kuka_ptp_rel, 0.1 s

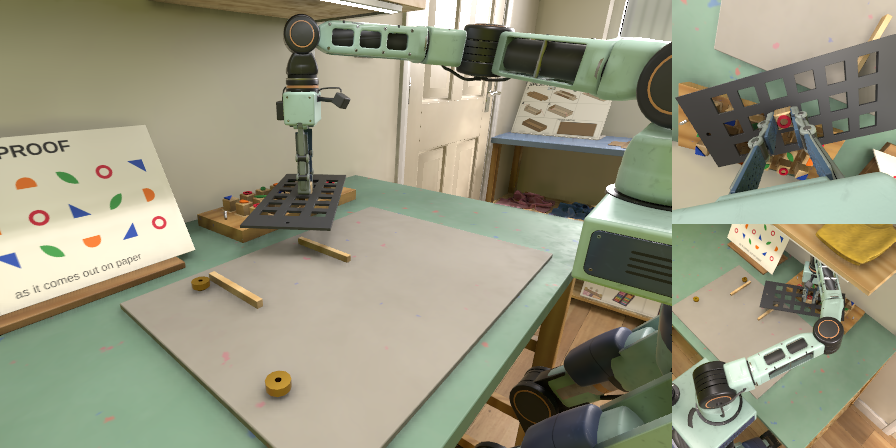R joints 26 82 92 76 -82 93 14, 614 125 91, 0 0 -100, -60 80 0, 25. Torso joints 316. Base. Camera 27 672 301, 63 -69 -36, -74 -67 0

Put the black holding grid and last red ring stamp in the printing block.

PTP_REL {A1 -0.99, A2 0.32, A3 -0.14, A4 -3.25, A5 -0.34, A6 0.31, A7 1.95}
GRIP(14.0)
SET_torso({t1 1.2})
